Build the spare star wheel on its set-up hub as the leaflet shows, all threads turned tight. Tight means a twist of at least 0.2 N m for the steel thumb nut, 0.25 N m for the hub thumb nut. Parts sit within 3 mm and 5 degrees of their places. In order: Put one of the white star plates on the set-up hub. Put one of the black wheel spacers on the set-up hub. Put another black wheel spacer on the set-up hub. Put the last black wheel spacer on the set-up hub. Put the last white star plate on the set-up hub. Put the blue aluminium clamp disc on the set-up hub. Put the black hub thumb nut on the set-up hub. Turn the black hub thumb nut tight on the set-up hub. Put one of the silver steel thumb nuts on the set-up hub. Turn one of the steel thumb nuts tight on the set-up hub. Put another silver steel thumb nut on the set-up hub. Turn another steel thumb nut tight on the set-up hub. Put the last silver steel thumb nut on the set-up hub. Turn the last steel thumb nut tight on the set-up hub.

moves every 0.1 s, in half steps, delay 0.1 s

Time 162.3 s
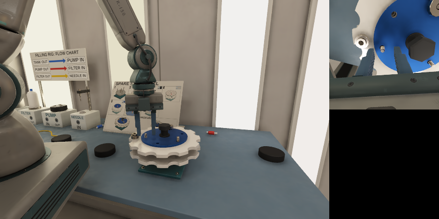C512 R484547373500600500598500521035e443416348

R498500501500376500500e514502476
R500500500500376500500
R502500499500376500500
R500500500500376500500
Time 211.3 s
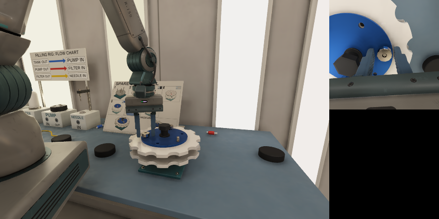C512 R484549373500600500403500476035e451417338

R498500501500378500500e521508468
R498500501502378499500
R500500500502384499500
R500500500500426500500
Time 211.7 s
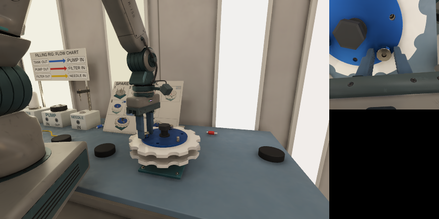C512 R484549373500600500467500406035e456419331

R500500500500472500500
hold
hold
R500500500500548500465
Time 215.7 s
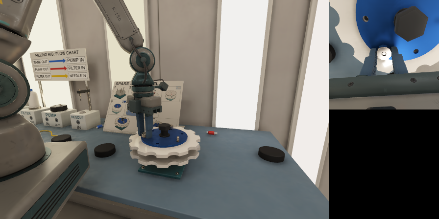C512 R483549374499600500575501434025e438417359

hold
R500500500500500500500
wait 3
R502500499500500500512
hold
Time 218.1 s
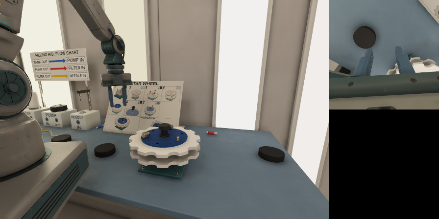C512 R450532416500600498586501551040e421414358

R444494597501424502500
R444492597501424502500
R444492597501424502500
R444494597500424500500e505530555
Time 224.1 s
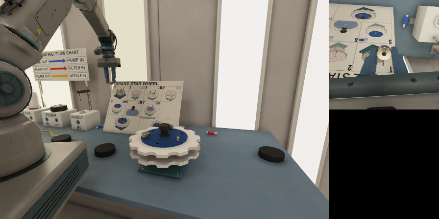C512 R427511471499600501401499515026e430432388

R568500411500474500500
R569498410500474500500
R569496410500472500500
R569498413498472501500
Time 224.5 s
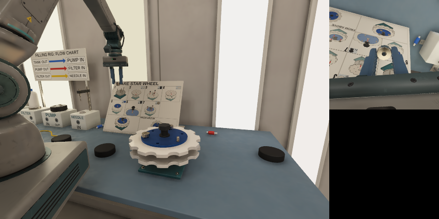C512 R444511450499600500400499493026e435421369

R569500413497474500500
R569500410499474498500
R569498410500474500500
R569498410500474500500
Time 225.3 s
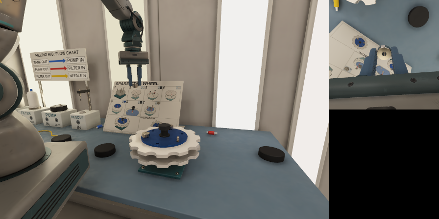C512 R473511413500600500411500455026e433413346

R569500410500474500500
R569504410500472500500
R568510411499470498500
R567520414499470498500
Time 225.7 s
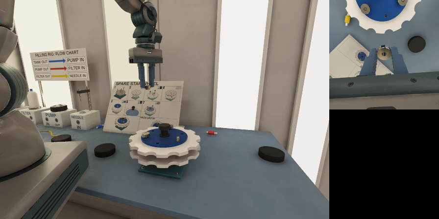C512 R487512394500600500421500438026e433412340

R564534416499462498500
R561546419500450500500
R557558424500434500500
R552570431499420498500e561518487
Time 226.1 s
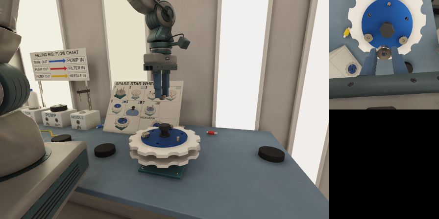C512 R500522377499600500448500415026e440413338

R549578439499414498500
R542586444500414500500
R529570459500434500500
R514536482502466499500
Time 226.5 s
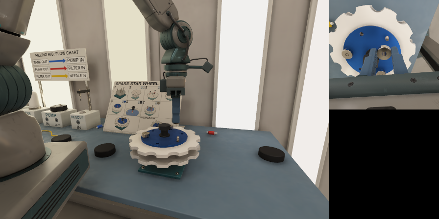C512 R509538366499600500503500400026e455419335

hold
hold
hold
hold
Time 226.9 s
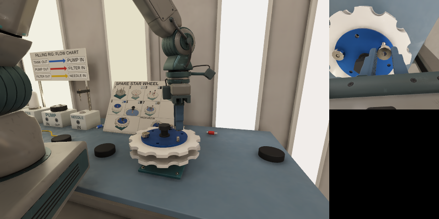C512 R510539365500600500507500400026e456419335

hold
hold
R500504500
R500508500
R498510501
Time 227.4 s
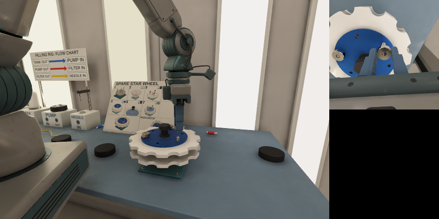C512 R510540365500600500507500400026e456419335

R500510500
R500510500
R500510500
R497510500
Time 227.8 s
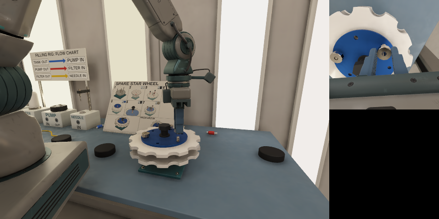C512 R510542366500600500507500400026e457420335

R497510500
R496510501
R496510501
R498510501
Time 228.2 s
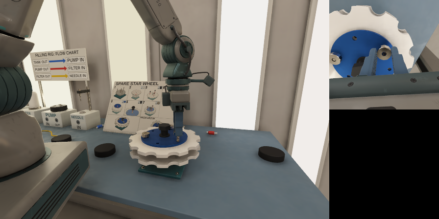C512 R509544366500600500507500400026e459420336

R500510500
R500512500
R498510501
R498510501
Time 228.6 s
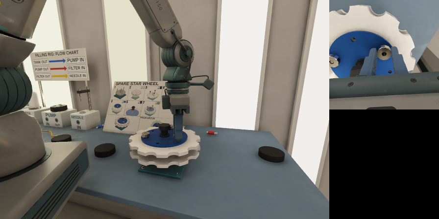C512 R509547366500600500507500400026e460421336

R499510498
R500500500
hold
hold
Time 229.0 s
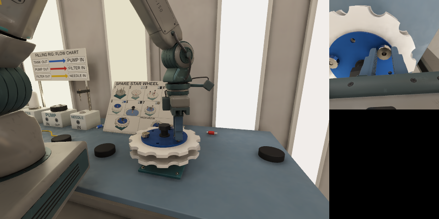C512 R509547366500600500507500400026e461422336

hold
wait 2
R497500500500508500500
R497500500500550500500
R497502500498594501500
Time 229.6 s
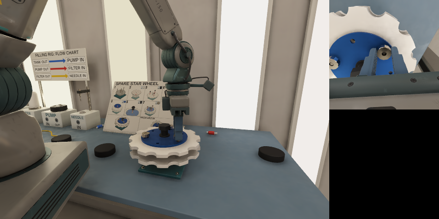C512 R509547366500600500493500400026e460421337

R497502500498618501500
R499502498500624500500
R499502498500626500500
R499500498498626501500
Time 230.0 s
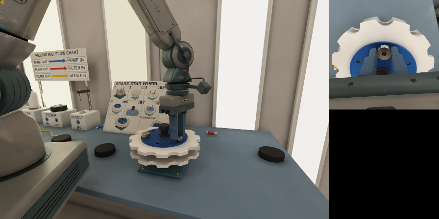C512 R509547366500600500419500441026e458421343

R499500498498626501500
R499500498500626500500
R498500497500624500500
R498500497500624500500
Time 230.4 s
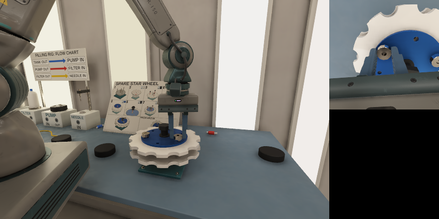C512 R509547366500600500401500516026e456421348

R498500497499624498500
R498500497499624498500
R498500497500624500500
R498500497500624500500
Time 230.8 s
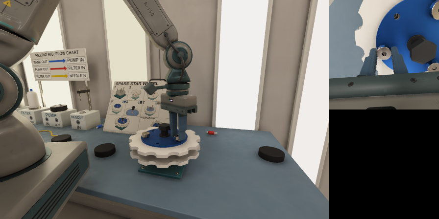C512 R509547366500600501461500592026e453422357

R498500497500624500500
R499500496500624500500
R499498496500624500500
R499498496500624500500
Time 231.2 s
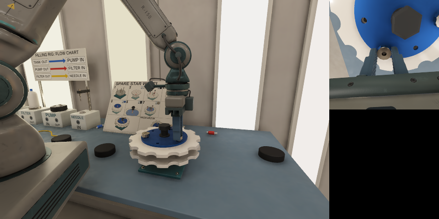C512 R509547366500600500538500593026e451423362

R499498496499624498500
R499498496499624498500
R499498496500624497500
R499498496500624497500
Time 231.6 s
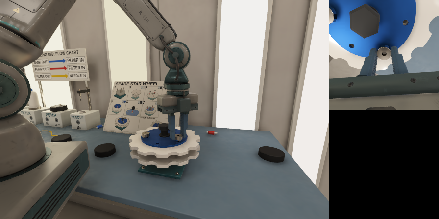C512 R509548366499600500598501517026e447428374

R499498496500624497500
R499498496499608498510
R499498496499524498500
R502498499499434498500
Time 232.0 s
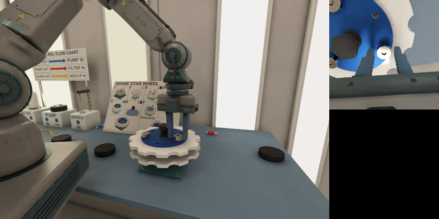C512 R509548366500600500588500452036e445431381

R502500499498386501500
R500500500498376501500
R498500501500376503500
R500500500500376503500
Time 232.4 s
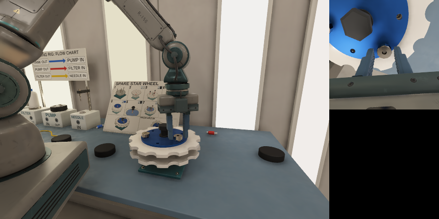C512 R509547366500600500596500530036e447427373

R500500500498376501500
R501500502500378500500
R498500501501378502500
R500500500500376503500
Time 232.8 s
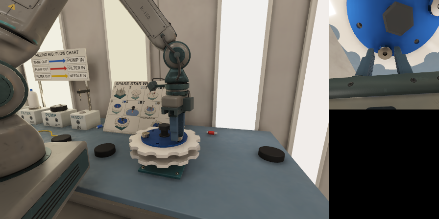C512 R509547366500600500526500597036e451423362

R500500500498376501500
R500500500498376501500
R500500500500378503500
R500500500501378502500
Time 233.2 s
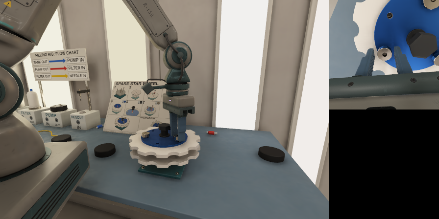C512 R509547366500600500441500580036e454422355

R498502501501376502500
R497500500500376500500
R500500500500376500500
R500500500500378500500
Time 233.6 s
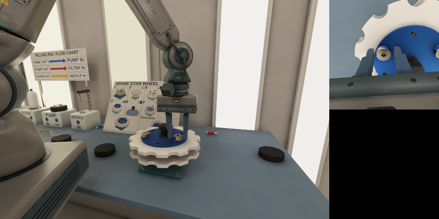C512 R509547366500600500400500503036e456421348

R501500502500378500500
R500500503500376500500
R500500500500376500500
R500500500500376500500
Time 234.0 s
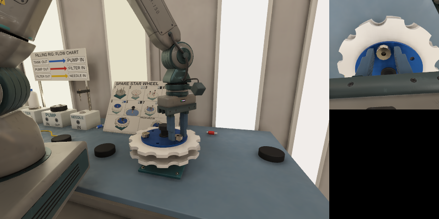C512 R509547366500600500427500432036e458421343

R500500500500376500500
R498500501500386500500
R500500500500428500500
R500500500500472500500
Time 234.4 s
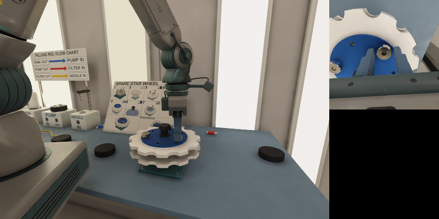C512 R509547366501600500502500400036e461422337

hold
hold
R499500498500550500464
R499500498500600500500
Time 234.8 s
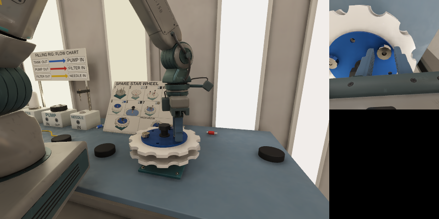C512 R509547366500600500504500400031e461422336

R499500498500624500500
R499500498500624500500
R499500498500624500500
R499500498500624500500
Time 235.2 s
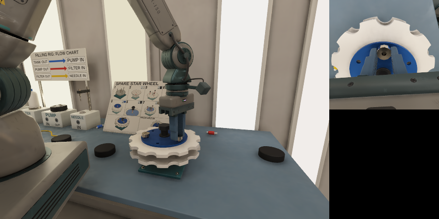C512 R509547366500600500426500433024e459421342

R499500498500624500500
R498500497500626500500
R499500496500626500500
R499500496499624498500
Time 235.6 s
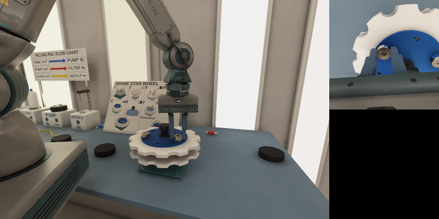C512 R509548366500600500401500516024e456421348

R498500497499624498500
R498498497499624498500
R498498497499624498500
R498498497499626498500
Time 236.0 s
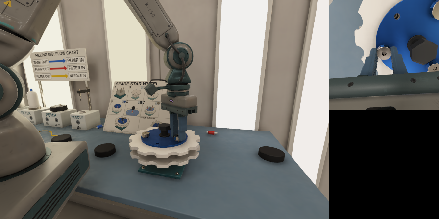C512 R509548366500600500460500592024e453422357

R498498497499626498500
R498498497499624498500
R498498497499624498500
R498498497500624497500
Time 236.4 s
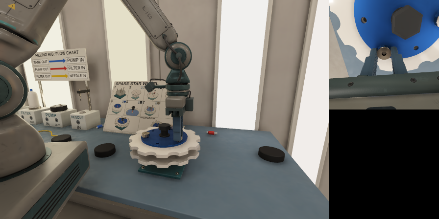C512 R509548366500600500548500588024e451424364

R498498497500624497500
R498498497500624497500
R498496497502626499500
R499496496500626497500
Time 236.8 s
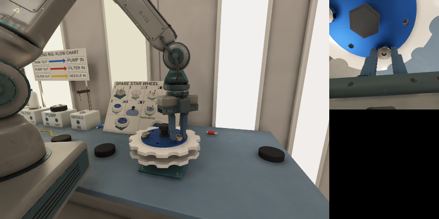C512 R509548366500600500598500518024e447428373

R500496497500624497500
R500496497500608497511
R500496497499526498500
R499500498498434501500
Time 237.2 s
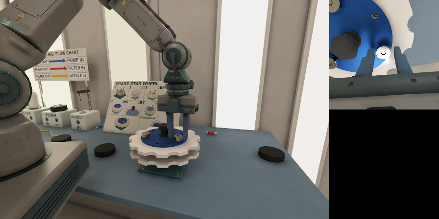C512 R509548366500600500590500457035e445431381

R500502500498386501500
R500500500500376500500
R498500501500376500500
R500500500500376503500
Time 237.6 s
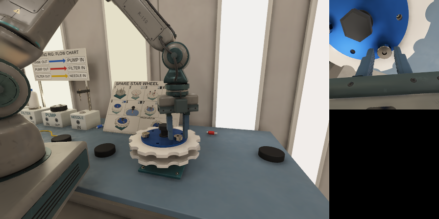C512 R509548366500600500596500529035e447427373

R500500500500376503500
R500500500500376503500
R500500500500376500500
R500500500500376500500
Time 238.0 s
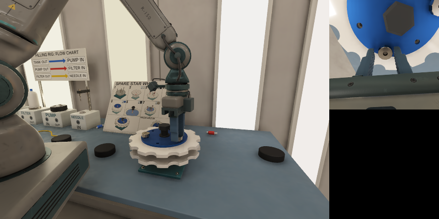C512 R509548366500600500526500597035e451423362

R500500500498378501500
R500500500498378501500
R498500501500376503500
R498500501500376503500
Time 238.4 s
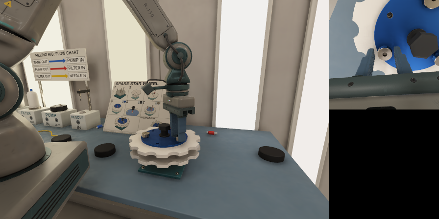C512 R509548366500600500450500587035e453422356

R500500500501378502500
R500500500500378500500
R500500500500376500500
R498500501500376500500
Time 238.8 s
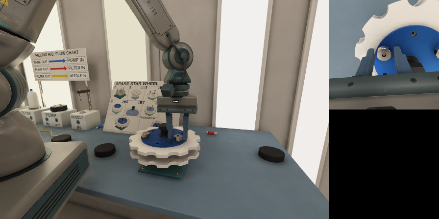C512 R509548366500600500400500503035e457421348

R500500500500376500500
R500500500500376500500
R500500500501378502500
R498500501500378503500
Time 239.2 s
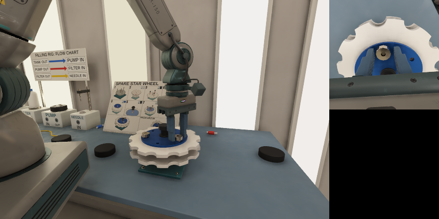C512 R509548366500600500435500424035e459421341

R500500500500376500500
R500500503500384500500
R500500500500426500500
R500500500
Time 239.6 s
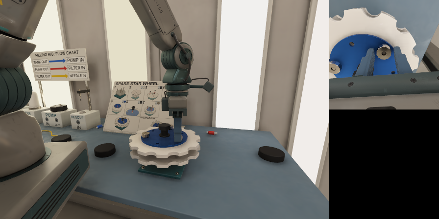C512 R509548366500600500505500400035e461422336

hold
hold
R500500500500550500465
R500500500500600500500
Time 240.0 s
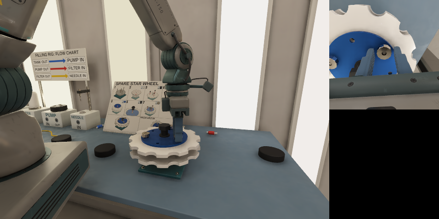C512 R509548365500600500494500400027e461422337

R500500500500622500500
R499500498500624500500
R500500497499624498500
R500500497499624498500
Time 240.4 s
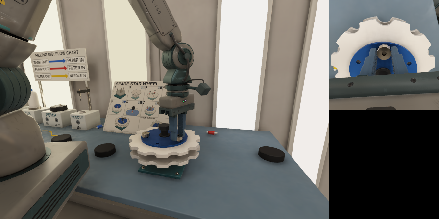C512 R509548366500600500419500442026e459421343

R499500496500624500500
R499500496500624500500
R499500496499624498500
R499498496499624498500
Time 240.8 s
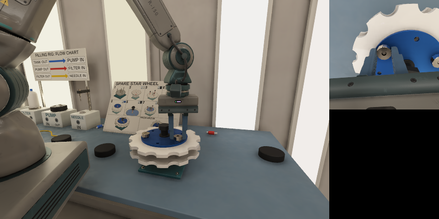C512 R509548366500600500404500527026e456422350

R496498495499624498500
R496498495499624498500
R496498495500624500500
R496498495500624500500
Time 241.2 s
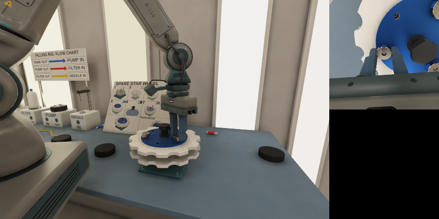C512 R509548366500600500461500592026e453422356

R496498495500624500500
R496498495500624500500
R498498497500624500500
R498498497500624500500
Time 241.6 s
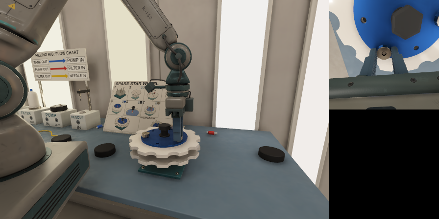C512 R509548366500600500538500593026e451424362

R498498497500624500500
R498496497499624498500
R498496497499624498500
R499496498500624497500
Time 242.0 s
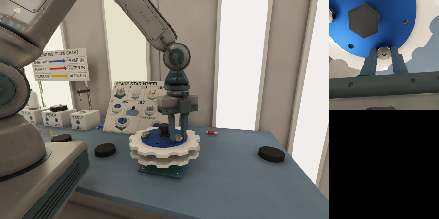C512 R509548366499600500599501517026e448428373

R500496497500624497500
R500496497500624497500
R500496497500624497500
R500496497500608497510
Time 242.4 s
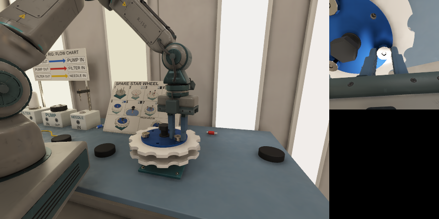C512 R509549366499600501582501442026e445432381

R500496497499526498500
R499498498497436500500
R502500499498390501500
R500500500498382501500
